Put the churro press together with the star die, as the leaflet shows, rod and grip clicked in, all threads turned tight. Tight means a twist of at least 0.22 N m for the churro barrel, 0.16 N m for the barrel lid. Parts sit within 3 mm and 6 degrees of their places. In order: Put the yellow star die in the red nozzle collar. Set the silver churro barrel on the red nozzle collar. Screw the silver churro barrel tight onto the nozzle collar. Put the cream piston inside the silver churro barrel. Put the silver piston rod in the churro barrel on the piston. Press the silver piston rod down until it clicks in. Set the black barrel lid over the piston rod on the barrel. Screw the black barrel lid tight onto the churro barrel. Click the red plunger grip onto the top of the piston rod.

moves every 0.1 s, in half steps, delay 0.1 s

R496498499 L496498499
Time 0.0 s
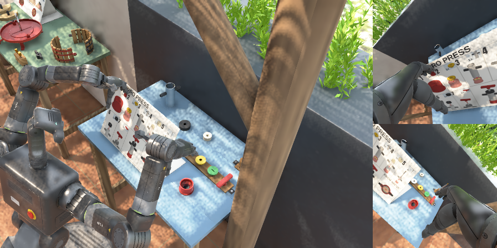C547 R492755446500600501557499582096t515488623i521606624m504606625r487607622l472604602e456764380 L426771543500600500442500418096t515512623i521394624m504394625r487393622l472396602e340748549

R496494499 L496494499
R495486496e497490497 L495484496e508500503
R493474495501500498500e495476492 L495472496501500498500e509496503
R493462495e494464487 L495462496e510486502
R493456495e494452487 L495456496e508476496
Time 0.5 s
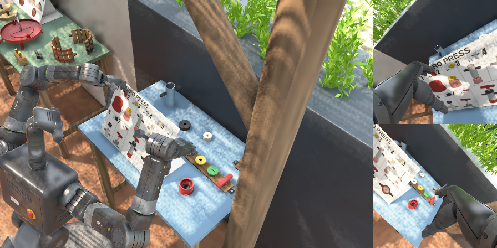C547 R492753446500600501557499582096t515488623i521606624m504606625r487607622l472604602e456762380 L425768543500600500442500418096t515512623i521394624m504394625r487393622l472396602e341747549

R496448499e491442488 L494450498e507470492
R496442499e488436492 L496444499e508466488
R497442501e487436493 L497442501e509464486
R497444501503500499500e488440492 L497444501e507464486
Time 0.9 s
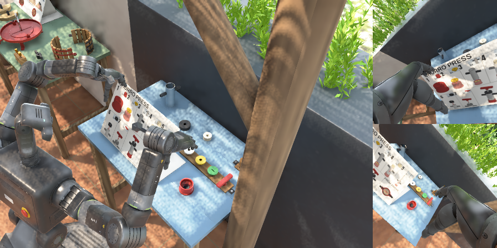C547 R492743445500600501557499582096t515488623i521606624m504606625r487607622l472604602e454750378 L425758542501600500442501418096t515512623i521394624m504394625r487393622l472396602e342741548

R497452501e493448491 L497454501e504466489
R498456499e494450492 L498458499503500499500e503466491
R497454501500500500500e494448494 L498456499e503464491
R497452501e494446494 L497452501500500500500e504462489
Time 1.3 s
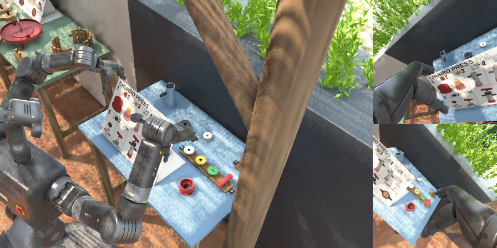C547 R492733445501600502557498582096t515488623i521606624m504606625r487607622l472604602e452738376 L425748542501600501442501418096t515512623i521394624m504394625r487393622l472396602e343734545

R496450501e493446495 L497452503e504462489
R497454501e495448496 L497456501e504464489
R497456501e495452496 L497458501e503466491
R499460502e497454497 L497460501e505468491
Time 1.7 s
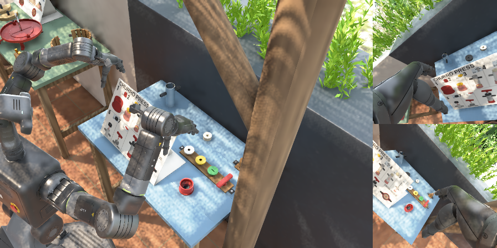C547 R492723445500600502557498582096t515488623i521606624m504606625r487607622l472604602e450727375 L425739542501600501442501418096t515512623i521394624m504394625r487393622l472396602e343727543

R499458502e497454497 L497460501e505466491
R499458502e497454497 L499460502e505466491
R497460503e499456497 L499460502e505466493
R497458503e499454497 L497458501e505466493
